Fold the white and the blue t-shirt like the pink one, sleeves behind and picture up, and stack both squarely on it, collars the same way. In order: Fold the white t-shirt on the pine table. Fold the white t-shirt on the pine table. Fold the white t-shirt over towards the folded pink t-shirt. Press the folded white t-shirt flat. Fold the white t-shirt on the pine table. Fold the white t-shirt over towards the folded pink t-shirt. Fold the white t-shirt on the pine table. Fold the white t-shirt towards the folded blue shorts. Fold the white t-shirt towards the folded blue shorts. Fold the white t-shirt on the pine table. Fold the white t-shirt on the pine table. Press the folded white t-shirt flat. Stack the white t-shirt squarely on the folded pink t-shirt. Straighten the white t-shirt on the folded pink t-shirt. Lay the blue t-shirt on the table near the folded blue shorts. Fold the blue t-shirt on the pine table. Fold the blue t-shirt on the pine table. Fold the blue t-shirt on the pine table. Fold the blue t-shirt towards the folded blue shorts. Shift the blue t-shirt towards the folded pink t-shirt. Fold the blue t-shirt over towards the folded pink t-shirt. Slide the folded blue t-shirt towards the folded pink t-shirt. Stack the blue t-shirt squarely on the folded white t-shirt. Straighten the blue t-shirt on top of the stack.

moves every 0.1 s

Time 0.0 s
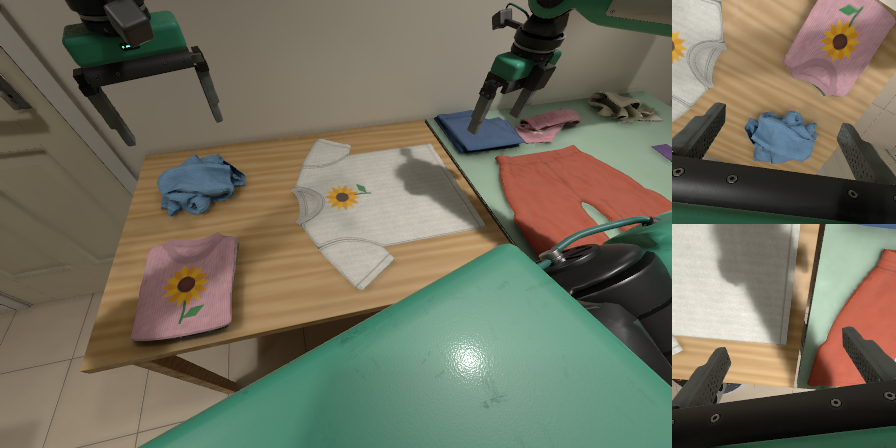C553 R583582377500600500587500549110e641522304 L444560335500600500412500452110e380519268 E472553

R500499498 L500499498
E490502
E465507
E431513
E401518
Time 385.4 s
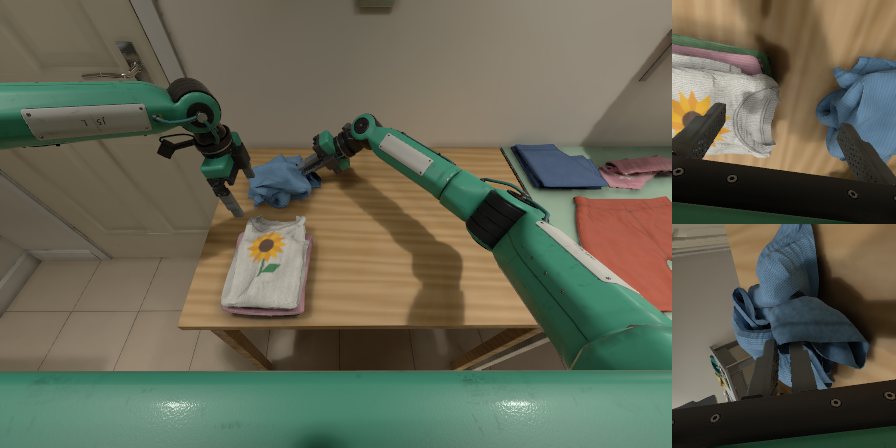C553 R476635398418557498557582505008e578599325 L450616356514599500500500600110e370541301 E500553

hold
hold
hold
R501498499500500500495
hold
hold
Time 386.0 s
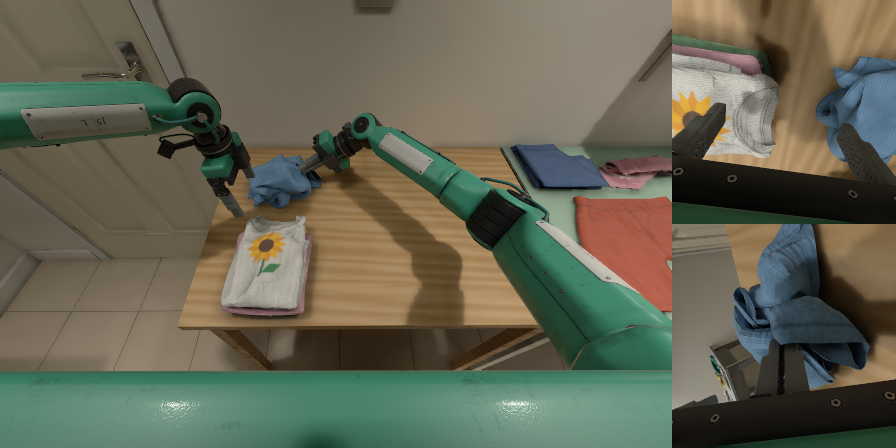C553 R476634398418558498557582505003e578599325 L450616356514599500500500600110e370541301 E500553

hold
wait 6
R502493498500500499500 L499496502501500500494
R505487496500500497500 L497492506501501500481
R508479494500500495500e511483506 L495487510502502500500
R511475493500499494500 L495484513503502500489
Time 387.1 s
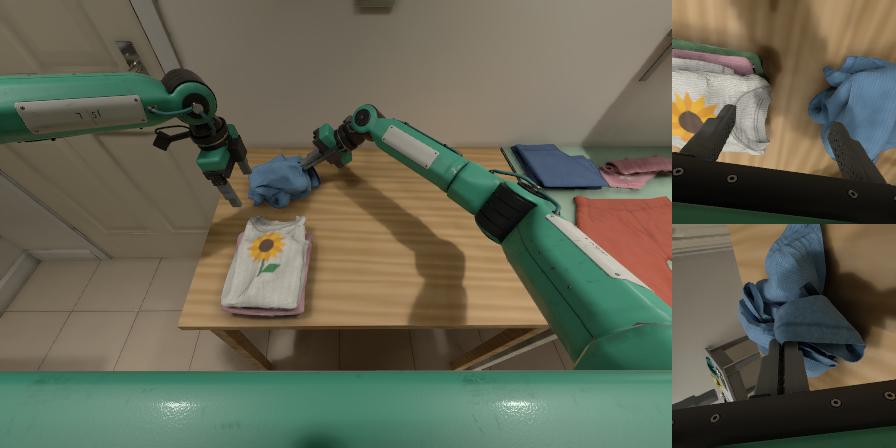C553 R478628397421562498562579504003e582595326 L448612359514599502502497600081e370540300 E500553

R514473492500499494500 L494484516503502500500
R515475490500499494500 L494486516503502500489
R516475489500500494500 L495488516504502500500
R517477488500500495500 L496489516504501499491
R518478487500500496500 L496490516504501499500
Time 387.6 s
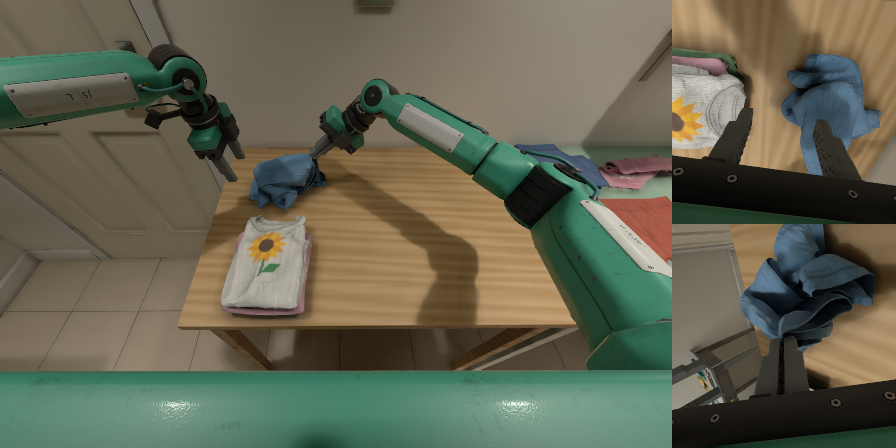C553 R486616392428569499569572505003e591586328 L445606369515599508505491599059e370539300 E500553

R519479487500499496500 L497491516504501499492
R521480486500499496500 L497492516504501499500
R521482485500500496500e520485497 L498494516504501499495
R522484485500500496500 L499496517504501499500
R523485484500500496500 L501498518504501499496
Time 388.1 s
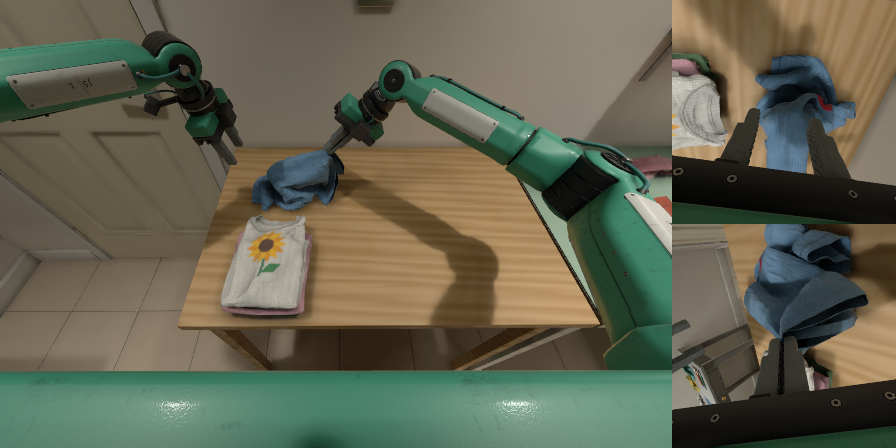C553 R497606386434575499575566505003e603578326 L444603378517597514507484599042e371539301 E500553

R524487484500499497500 L501499518504501499500
R525488484500499497500 L501499517504501499500
R525490483500500497500 L502499517504501498500
R524491483500500497500 L503499517503501499500
R520493486 L503499513503501499500e509499508
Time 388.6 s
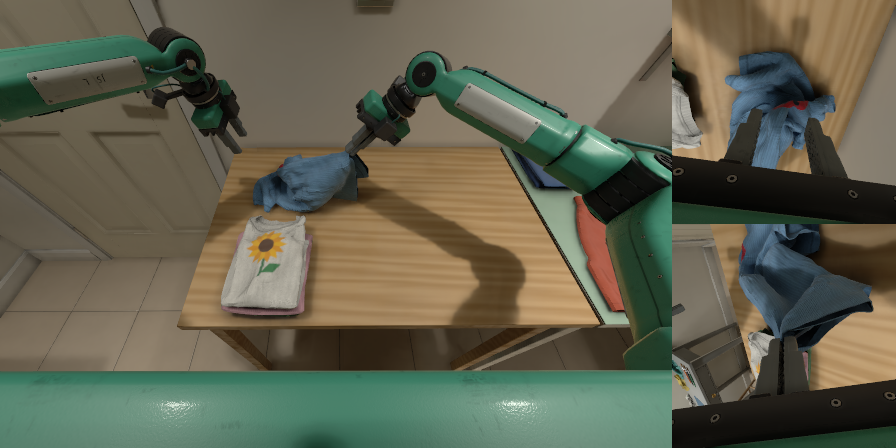C553 R509601378438578499578562506003e615575321 L444603388519596520508478597042e374540304 E500553

R515496490499500499500 L502499510502501499497e507499506
R508498494499500499500
hold
L501499499
hold
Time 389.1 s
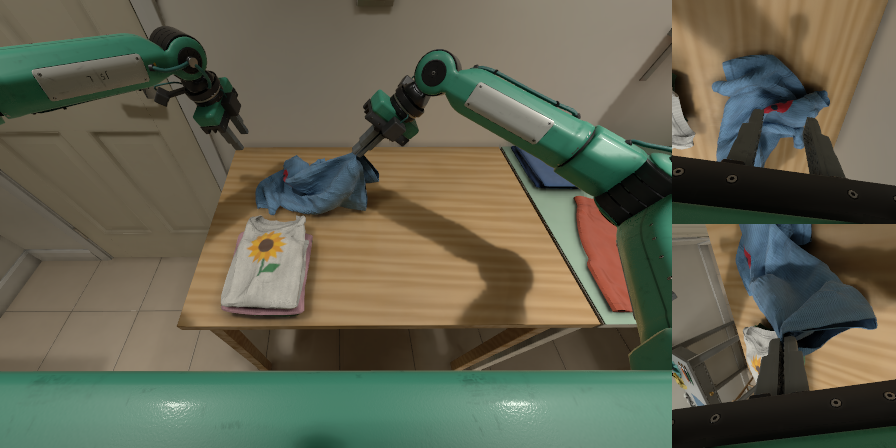C553 R512601376438579498579562505003e618574319 L445603390520596521509477597039e375540305 E500553

hold
hold
hold
hold
hold
